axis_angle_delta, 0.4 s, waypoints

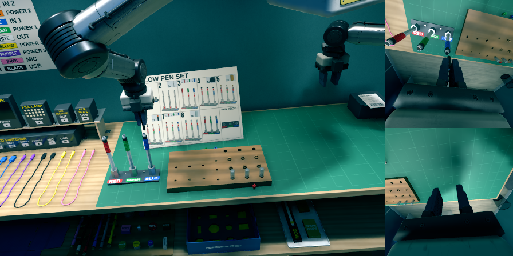R 210 -259 249, 0 0 -100, -39 -92 0, 32. L 380 402 248, 0 0 -100, -47 -88 0, 7. Base. Camera -465 608 770, 75 -34 -56, -47 -88 -9

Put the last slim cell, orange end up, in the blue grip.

right position: 0.0 -0.1 0.0; rotation: -0.90 0.44 -0.02 0.1
left position: 0.2 0.5 -0.9; rotation: -0.36 -0.17 0.92 0.4; gripper: 0.4
base: 0.0 0.0 0.0
